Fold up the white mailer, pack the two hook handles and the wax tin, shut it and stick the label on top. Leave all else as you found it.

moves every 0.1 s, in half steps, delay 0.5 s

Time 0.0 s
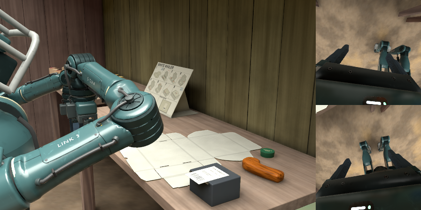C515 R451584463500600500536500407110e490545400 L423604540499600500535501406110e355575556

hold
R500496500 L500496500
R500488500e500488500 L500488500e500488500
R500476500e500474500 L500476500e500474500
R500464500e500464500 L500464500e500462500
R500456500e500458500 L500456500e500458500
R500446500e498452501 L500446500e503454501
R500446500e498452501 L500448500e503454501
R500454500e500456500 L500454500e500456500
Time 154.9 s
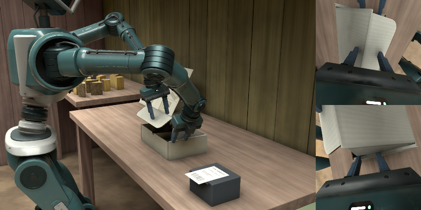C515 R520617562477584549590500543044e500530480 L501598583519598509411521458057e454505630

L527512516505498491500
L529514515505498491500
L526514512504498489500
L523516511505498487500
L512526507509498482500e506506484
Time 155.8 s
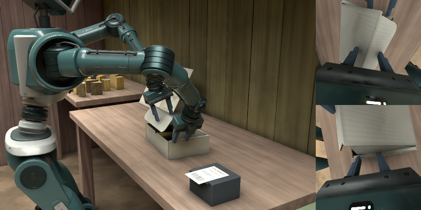C515 R521617562479584549591498542044e500530480 L506601586525596512414528458057e455507629

L499514498504500489500e505522502
L502506499502498495497e503512501
L503504501501500497509e502506499
Le500502500
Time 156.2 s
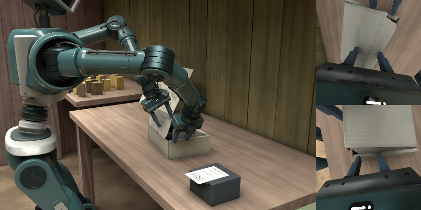C515 R521617562479584550591497542044e500530480 L507607586539590520419544460057e456510626

hold
hold
hold
L498488501501510502500
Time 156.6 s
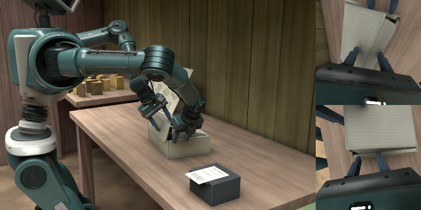C515 R521617562479584550591497542044e500530480 L506609586546586522423551462057e458514626

L493474499500520504504
L493466499498518505500
R494516496494500505508 L495466498497510508500
R507506501490504502500 L498468496496504511500
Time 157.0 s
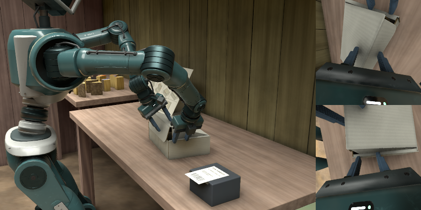C515 R521617562479584550591497542044e500530480 L506609586547586522423552462056e458514626

R522496509487510500513 L499468494496502511504
R534486515484514499500e508484532 L498466492497500508500
R532480516485514496514e506492522 L495468489497500508500
R520486510487510495500 L494472483
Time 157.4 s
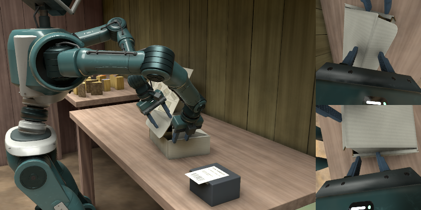C515 R521617562479584550591497542044e500530480 L505606585547587518419550469060e456510630

R508498503489504494519 L494478478
R502504499489500496500 L495490485
R499504498489500496500e502494514 L499496494
R500512500
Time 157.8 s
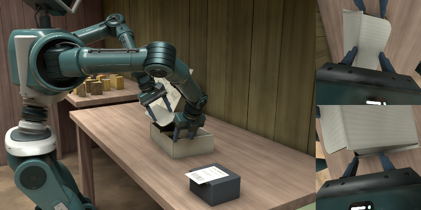C515 R525616564483588544593500537060e501528485 L504598584541590514415543470064e454506632

R498518501e502516504
R500520500e502520499 Le500494496
R500518500
R499526498
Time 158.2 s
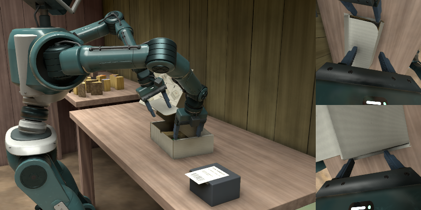C515 R527614565487592537594500533088e502525488 L503593581539591513414541470064e453504631

R499532498
hold
R500532496
R500532496496500497500
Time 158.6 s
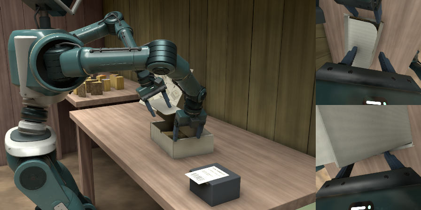C515 R527616566488593534595500533088e503527489 L503593580539591513414541470064e453504631

hold
hold
hold
L504502500
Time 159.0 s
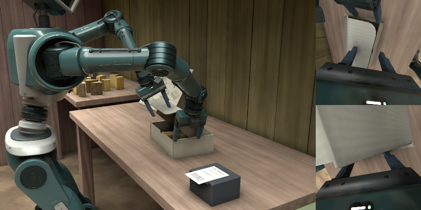C515 R527617566487593535594501533088e503528489 L503593580539591514414541470064e453503630

L507502501
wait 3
R497536495 L512492503493496523500
R495538494 L523482502485494543500
L531482505482496542500
L531488505487498528500
